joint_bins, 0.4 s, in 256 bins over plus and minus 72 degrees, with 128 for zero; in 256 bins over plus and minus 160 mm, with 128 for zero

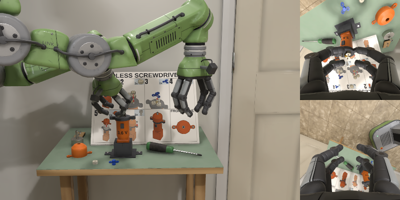R joints 30 3 63 48 118 150 -63, 488 -435 210, 0 0 -100, -88 48 0, 33, tips 18 -24 147, 18 24 147, -18 24 147, -18 -24 147. L joints -51 11 32 67 114 121 106, 489 -139 161, 44 13 -89, -22 98 3, 24, tips 18 20 131, 18 -20 131, -18 -20 130, -18 20 131. Torso joints 753. Base. Camera -253 -808 418, 80 56 -21, 57 -82 -1

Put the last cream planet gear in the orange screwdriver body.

128 128 128 128 128 128 128 66 128 128 128 128 128 128 128 128 128 128 128 128 129 111 126 140 156 111 98 50 128 128 128 128 128 128 128 128 128 128 128 128 128 128 128 128
